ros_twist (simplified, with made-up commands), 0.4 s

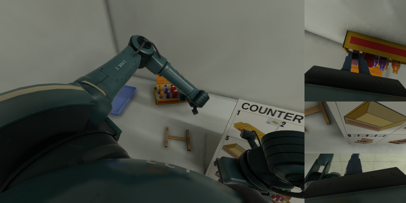R 269 -68 91, -1 0 -100, 54 -84 0, 0. L 583 245 62, 59 60 -54, -73 68 -4, 19. Base. Head 42 44. Camera 91 55 462, 54 48 -69, 67 -74 0

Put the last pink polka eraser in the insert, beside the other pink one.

right_twist: {linear: {x: 0.000, y: 0.000, z: 0.000}, angular: {x: 0.00, y: 0.00, z: 0.00}}
right_gripper: {position: 0.000}
left_twist: {linear: {x: 0.001, y: 0.000, z: -0.009}, angular: {x: 0.00, y: 0.00, z: 0.00}}
left_gripper: {position: 0.009}
cmd_vel: {linear: {x: 0.000, y: 0.000}, angular: {z: 0.000}}
head: {pan: 0.00, tilt: 0.00}
